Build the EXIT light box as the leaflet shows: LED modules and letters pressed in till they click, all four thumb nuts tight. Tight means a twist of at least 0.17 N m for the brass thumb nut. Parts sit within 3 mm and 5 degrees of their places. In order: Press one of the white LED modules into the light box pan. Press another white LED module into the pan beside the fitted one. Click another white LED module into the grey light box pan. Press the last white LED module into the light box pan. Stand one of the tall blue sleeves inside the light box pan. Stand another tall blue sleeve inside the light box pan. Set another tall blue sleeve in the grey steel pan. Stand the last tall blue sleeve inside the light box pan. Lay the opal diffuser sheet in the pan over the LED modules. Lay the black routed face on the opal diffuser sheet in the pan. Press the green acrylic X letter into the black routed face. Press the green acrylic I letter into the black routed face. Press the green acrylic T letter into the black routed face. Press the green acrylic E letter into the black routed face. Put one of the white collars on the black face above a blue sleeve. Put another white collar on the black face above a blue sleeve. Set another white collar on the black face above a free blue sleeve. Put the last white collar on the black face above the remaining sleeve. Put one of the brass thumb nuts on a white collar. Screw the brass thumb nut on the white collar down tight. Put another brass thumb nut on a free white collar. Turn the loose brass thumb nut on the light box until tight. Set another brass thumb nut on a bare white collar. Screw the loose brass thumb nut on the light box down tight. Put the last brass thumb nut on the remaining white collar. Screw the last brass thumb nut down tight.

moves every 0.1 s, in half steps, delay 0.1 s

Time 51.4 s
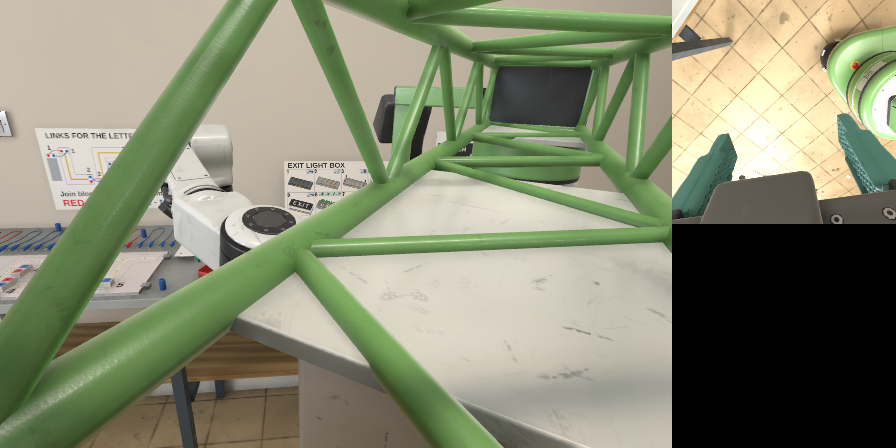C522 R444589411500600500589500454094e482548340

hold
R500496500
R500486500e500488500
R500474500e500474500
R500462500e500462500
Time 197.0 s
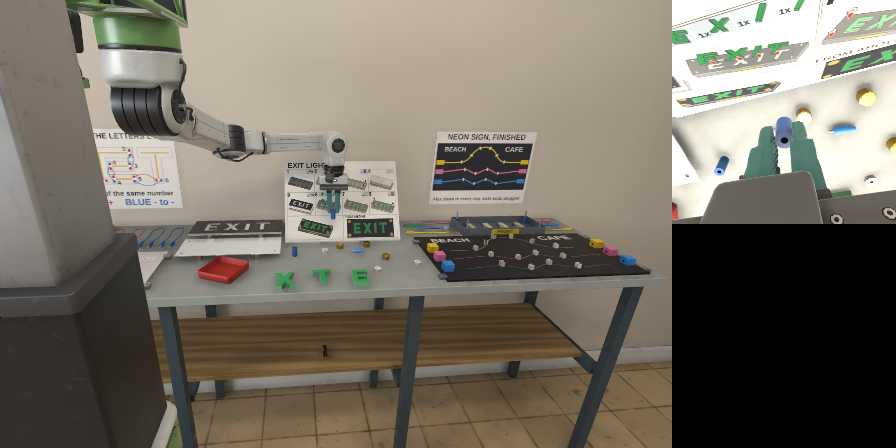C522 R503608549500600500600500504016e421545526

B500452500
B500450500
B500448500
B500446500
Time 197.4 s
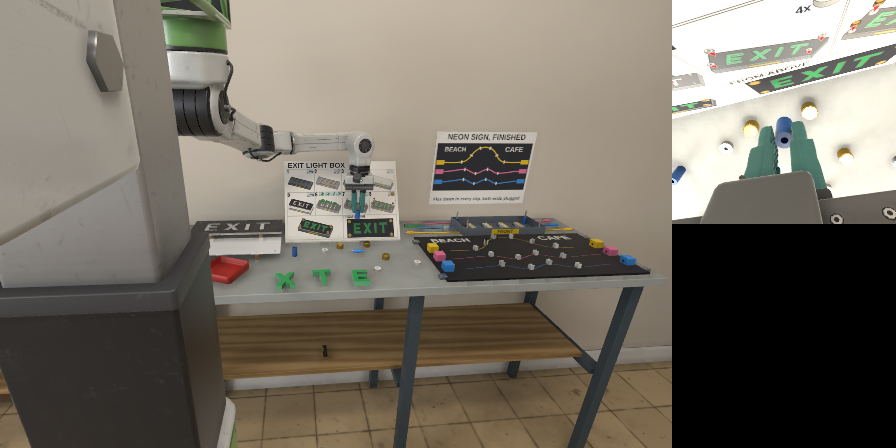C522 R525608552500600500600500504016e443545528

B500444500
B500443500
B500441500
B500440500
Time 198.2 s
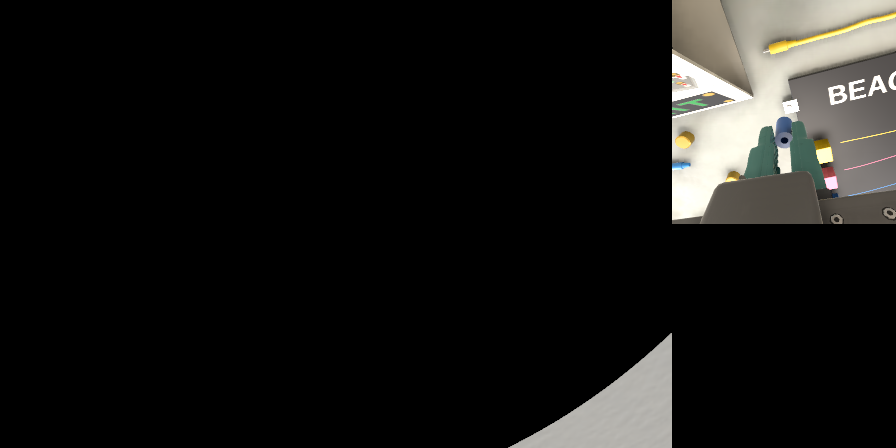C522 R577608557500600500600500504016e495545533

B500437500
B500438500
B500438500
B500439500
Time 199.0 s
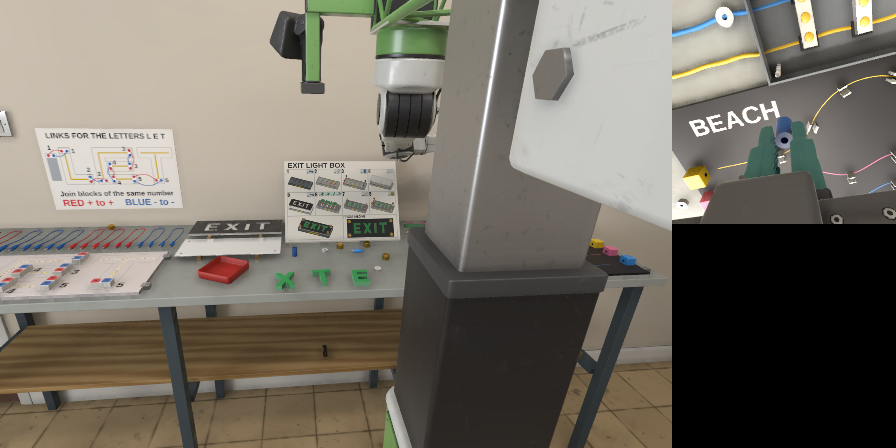C522 R632608563500600500600500504016e550545539

B500445500
B500447500
B500449500
B500451500
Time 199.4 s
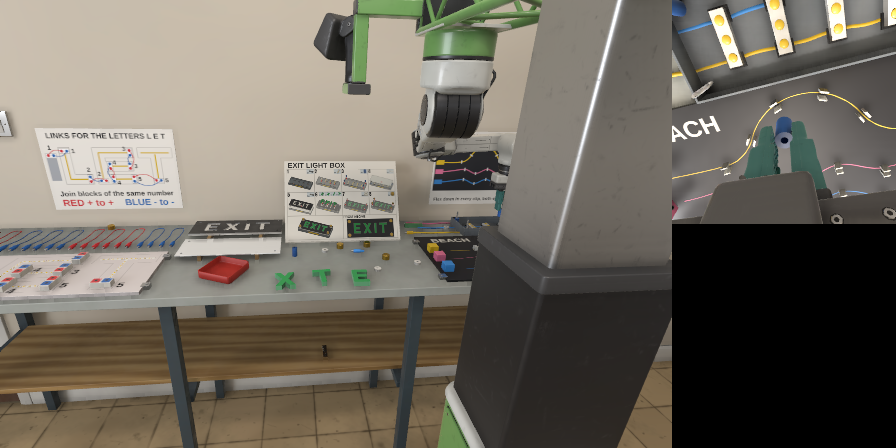C522 R656608565500600500600500504016e574545541

B500454500
B500457500
B500459500
B500462500
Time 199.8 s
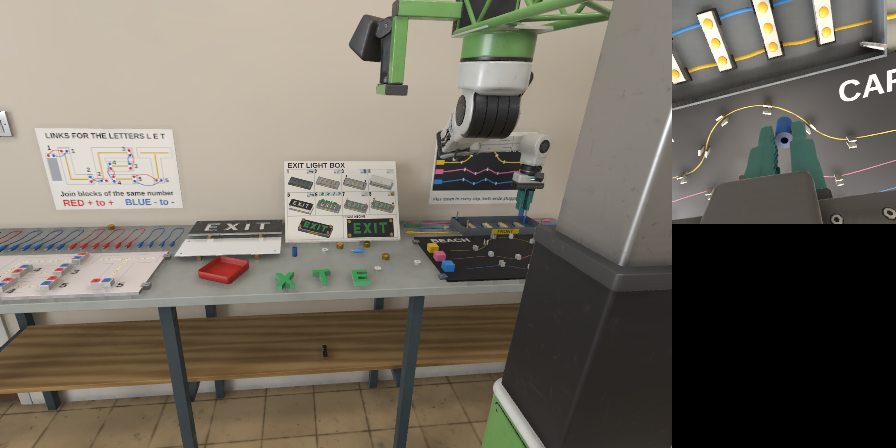C522 R676608567500600500600500504016e595545544

B500465500
B500468500
B500472500
B500475500
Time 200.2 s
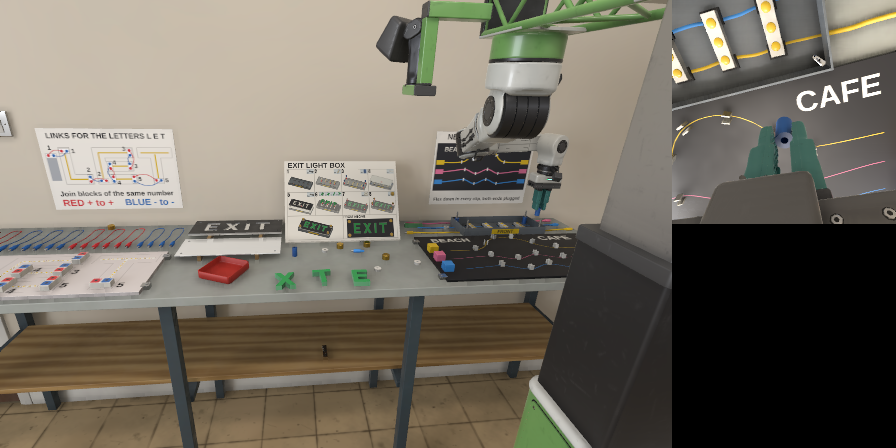C522 R692608569500600500600500504016e611545545

B500479500
B500482500
B500486500
B500490500
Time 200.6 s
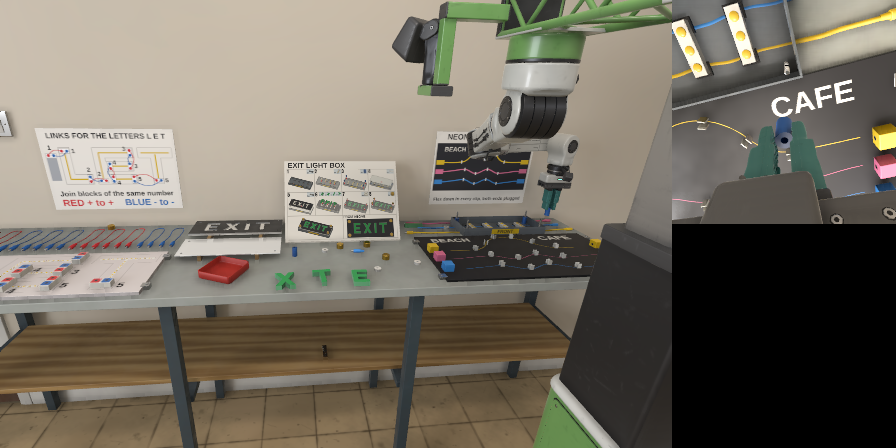C522 R701608570500600500600500504016e621545546

B500493500
hold
hold
hold
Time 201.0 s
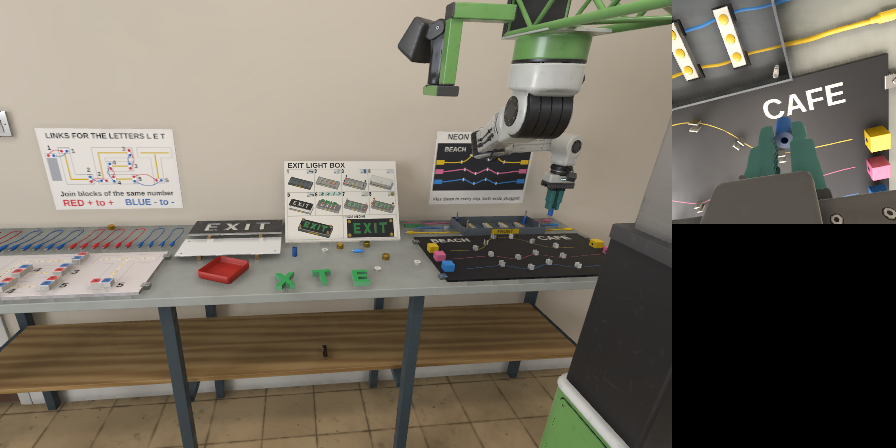C522 R703608570500600500600500504016e624545547

hold
hold
hold
R500500510
R499500522
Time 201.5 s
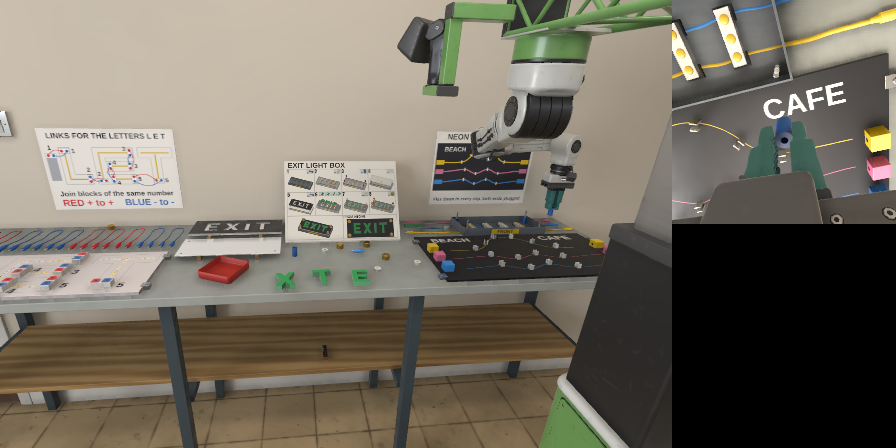C522 R703608570500600500600500504016e624545547

R499498536
R498498543
R499498539
R498498526
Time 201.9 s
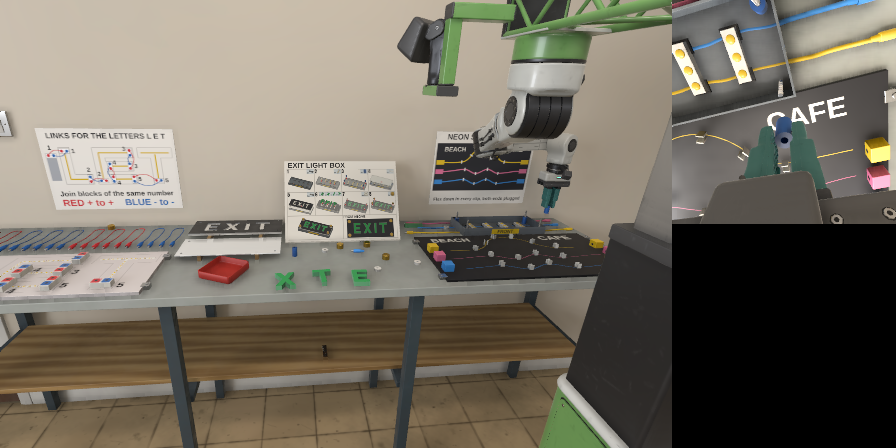C522 R703608577500600500600500504016e626544547

R499498514
hold
R500500500
hold
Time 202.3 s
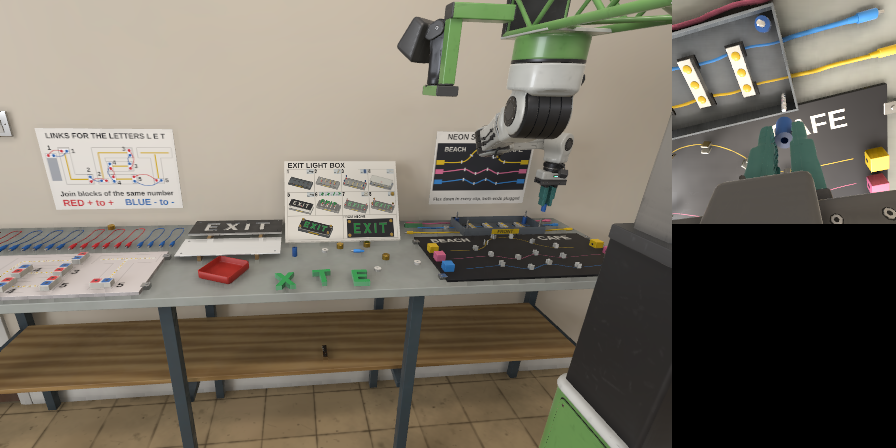C522 R702608581500600500600500504016e627544547

hold
R500506500
R500512500
R500522500
R500526500
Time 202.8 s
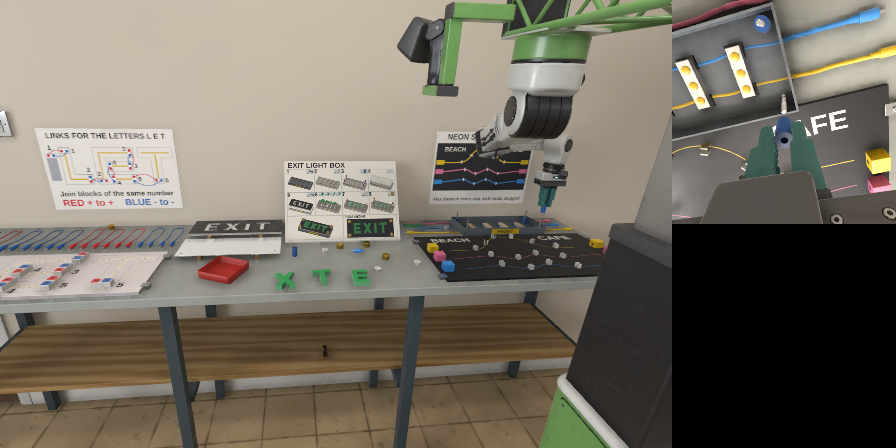C522 R702609581500600500600500504016e627544546

R500526500
R500522500
R500518500
R500512500
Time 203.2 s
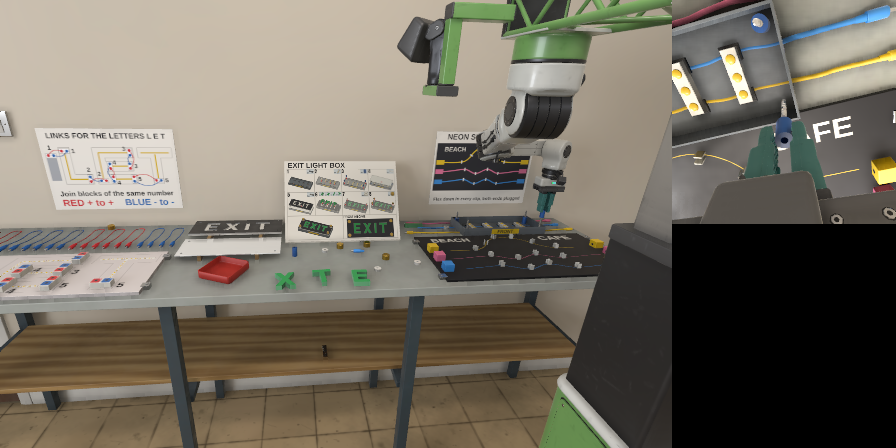C522 R702615581500600500600500504016e628547545

R500506500
R500504500
hold
hold
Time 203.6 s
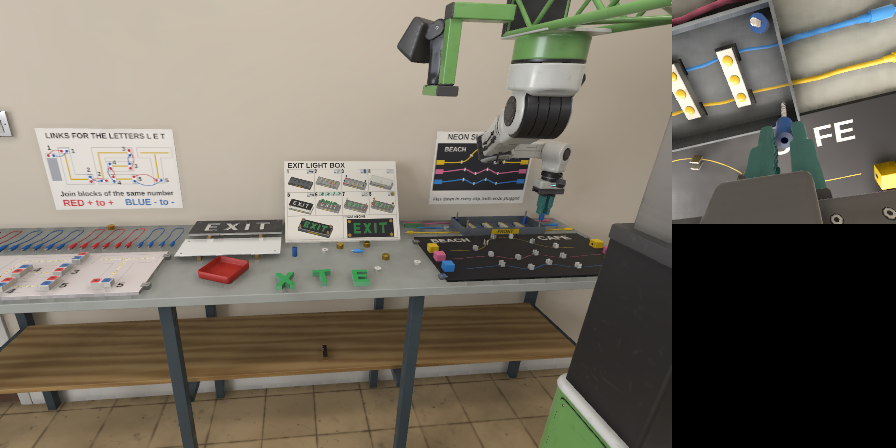C522 R702617581500600500600500504016e629548545

hold
R500506500
R500514500
R501524498
R501532498e506508495
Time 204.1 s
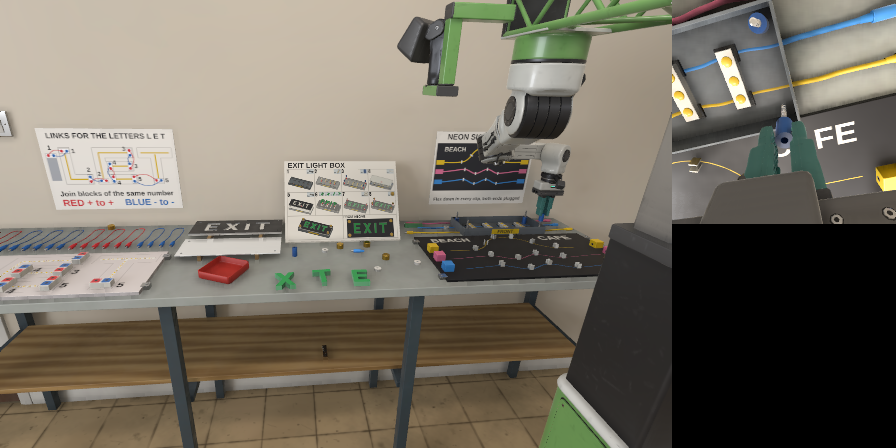C522 R702619581500600500600500504016e629549545

R500536500e508508496
R500534500
R498526499
R500516500500500500512
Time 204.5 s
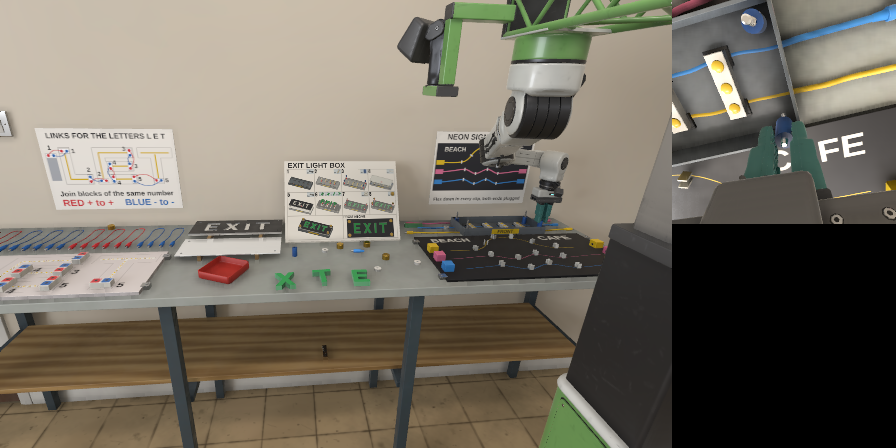C522 R702625581500600500600500504016e631551543

R500508500
hold
hold
hold
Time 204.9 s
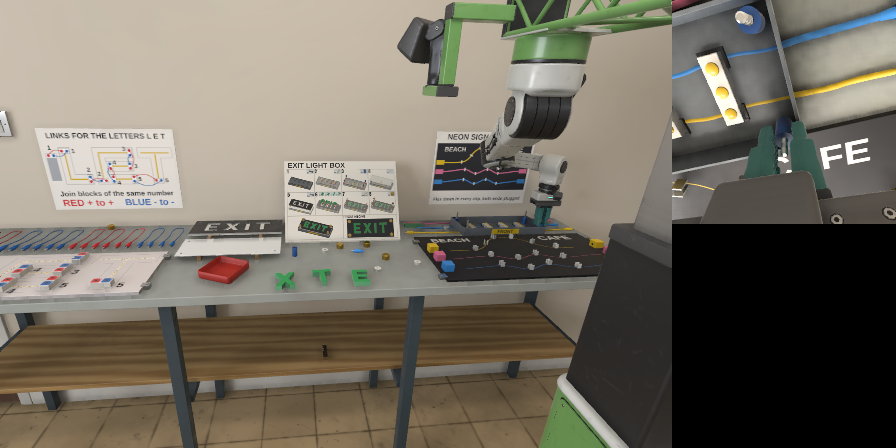C522 R702628581500600500600500504016e631552543

hold
hold
hold
R500488500
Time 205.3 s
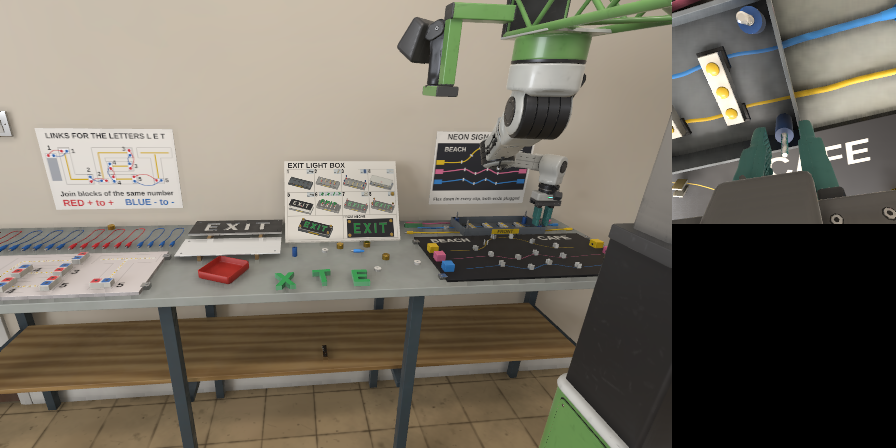C522 R702628581500600500600500504028e631552543

R498474499
R497454498
R491442496500500500522
R470444490
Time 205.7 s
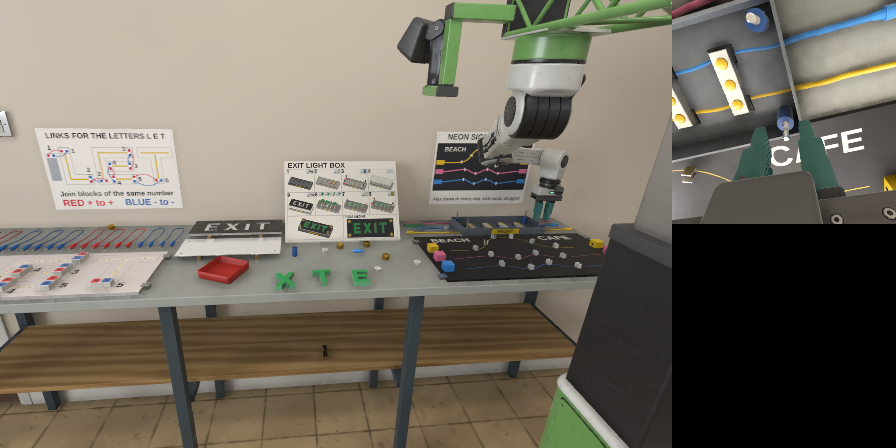C522 R702623581500600500600500504028e629550544

R446458483
R423478474e408502507
R406492469e394508500
R396498466e388512491
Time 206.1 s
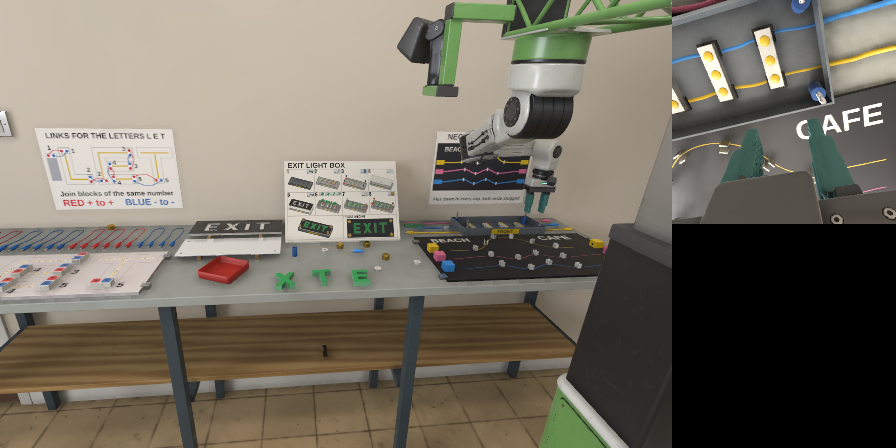C522 R689614577500600501600500504047e615549546

R394500465e388516481
R394502462e390514475
R393502464e392510468
R393500464e397508462
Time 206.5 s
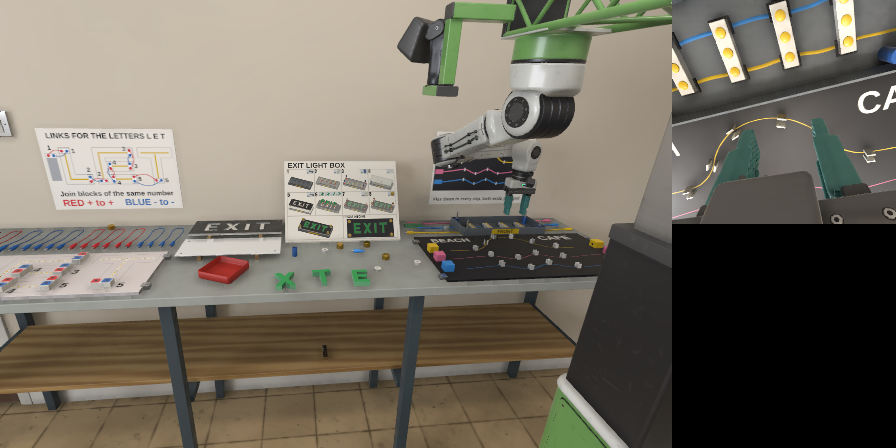C522 R667614569500600501600500504050e591551543

R394500465e398506456
R394500465e400504450
R393500467e401500443
R393500464e407498437
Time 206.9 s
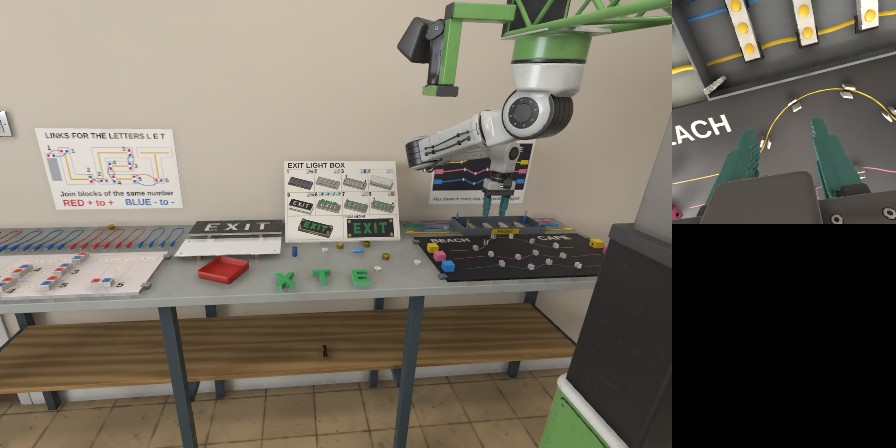C522 R647614563500600501600500504050e569553533

R393502464e411494433
R394500465e414490428
R393500467e419488421
R394500465e425486416
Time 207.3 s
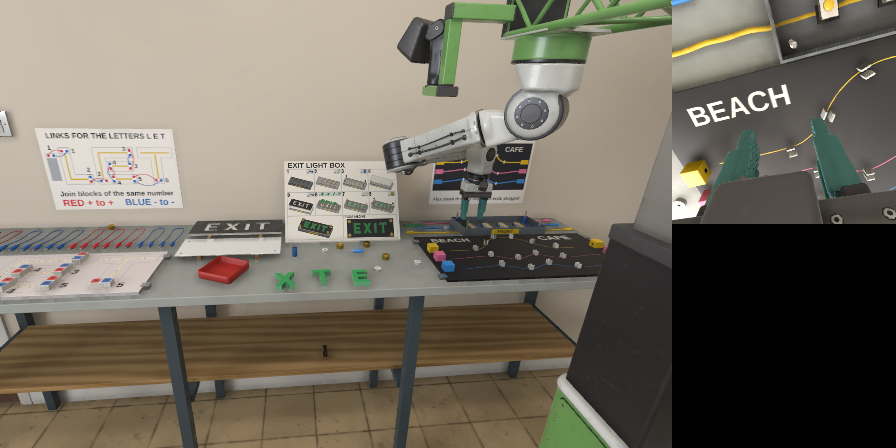C522 R621614554500600501600500504050e550552519

R394500465e430482412
R396500466e435480409
R396500466e444476410
R394498465
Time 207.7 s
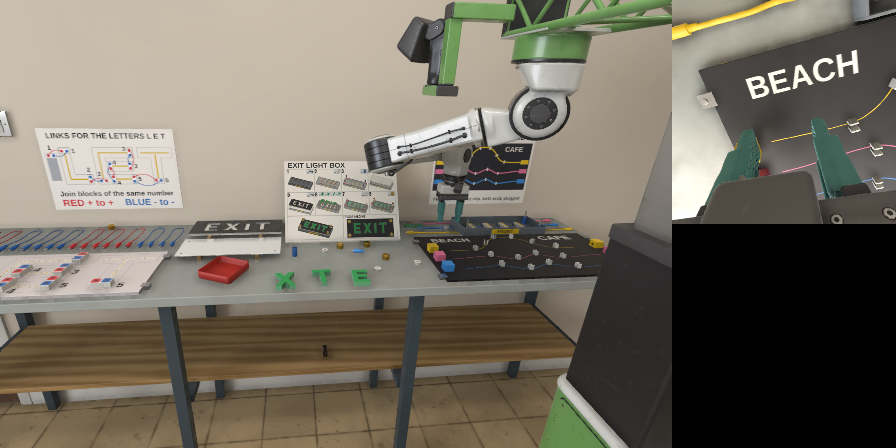C522 R599614547500600501600500504050e534548499

R394498465
R394500465
R396500466
R394500465e477470412
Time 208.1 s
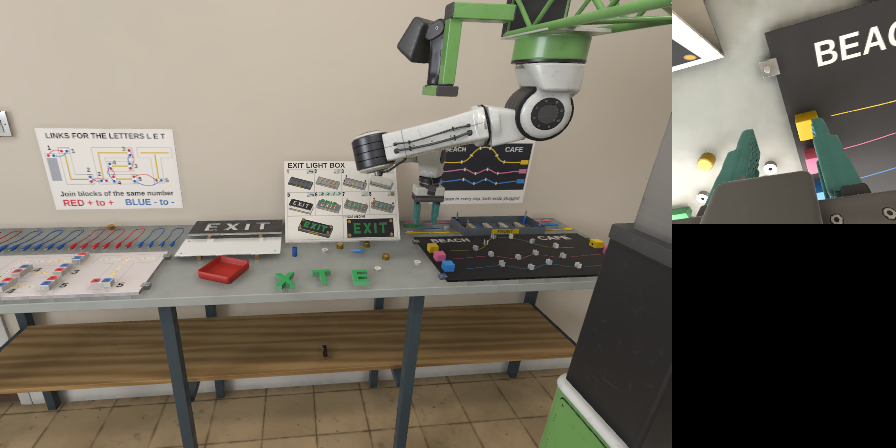C522 R576614539500600500600500504050e525543478

R396500466e483468418
R402500468
R414498472
R436498479
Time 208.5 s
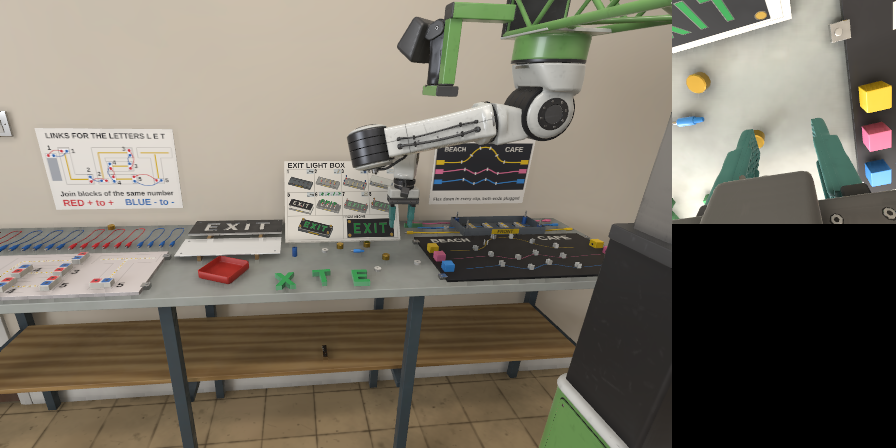C522 R554614532500600500600500504050e521538460

R461500486
R480500493
R494500498
hold
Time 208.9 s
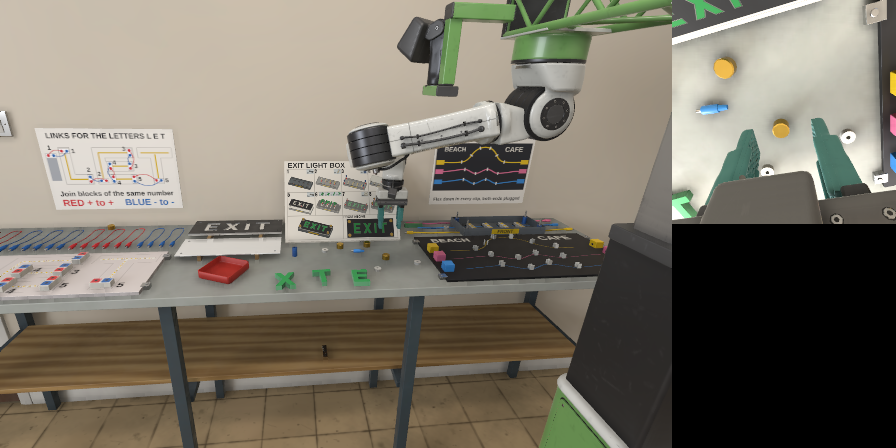C522 R547614530500600500600500504050e521536453

hold
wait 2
B500503500
B500510500
B500517500
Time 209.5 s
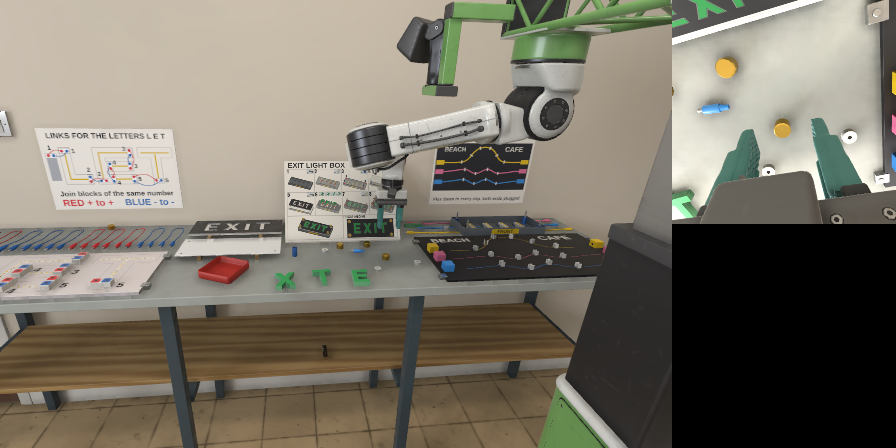C522 R546614530500600500600500504050e520536453

B500524500
B500530500
B500535500
B500540500
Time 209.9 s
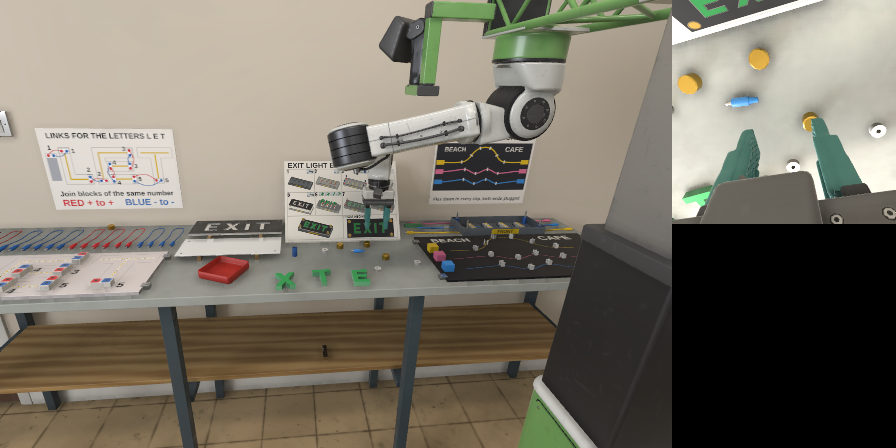C522 R536614528500600500600500504050e510536452

B500544500
B500548500
B500550500
B500550500
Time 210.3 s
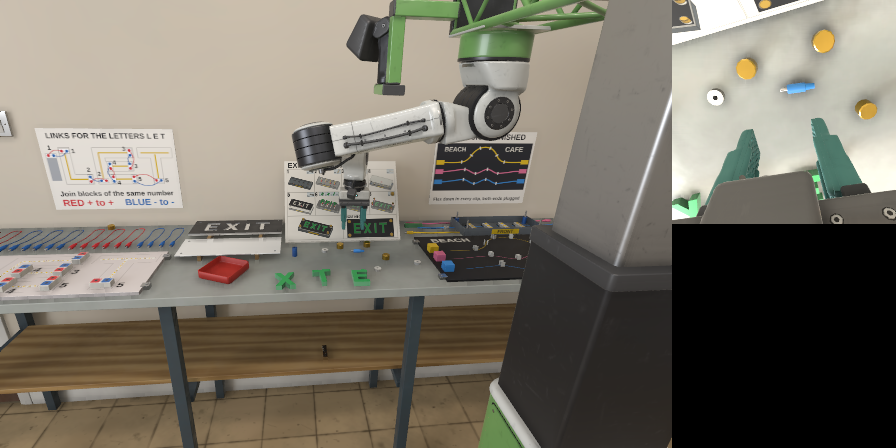C522 R514614526500600500600500504050e491536450

B500550500
B500549500
B500547500
B500543500
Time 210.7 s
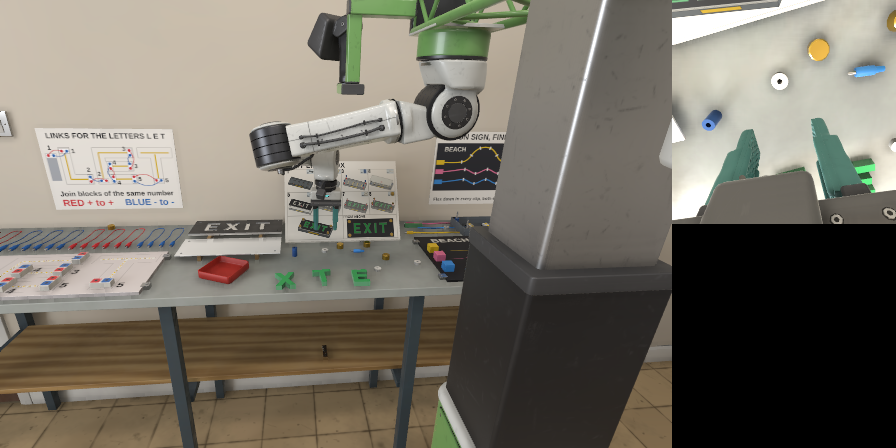C522 R494614524500600500600500504050e468536448

B500539500
B500534501
B500528501
B500521500
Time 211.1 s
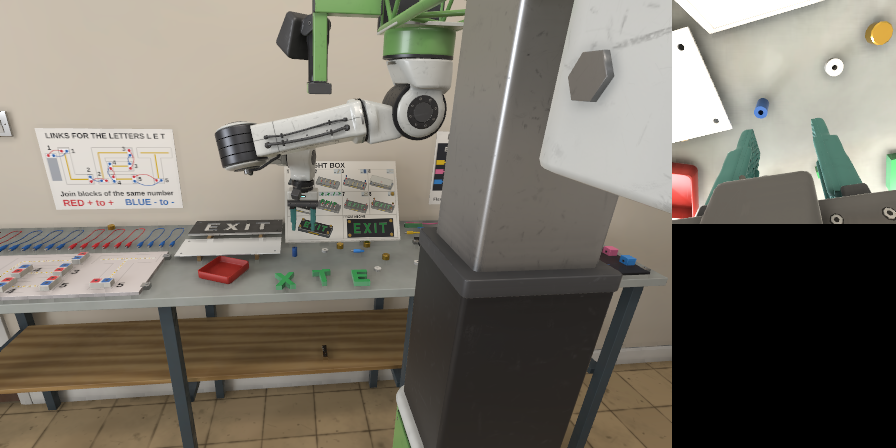C522 R475614522500600500600500504050e451536446

B500515500
B500508500
hold
hold
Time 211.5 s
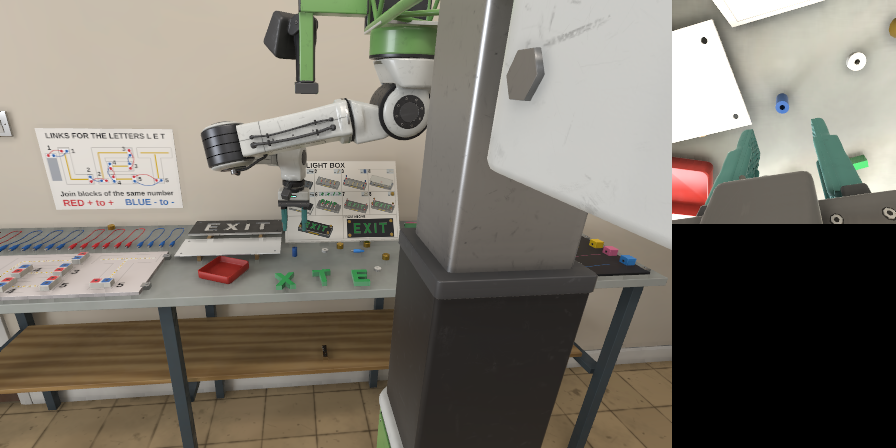C522 R470614521500600500600500504050e444536445

hold
hold
hold
R500508500500500500485
R500518500
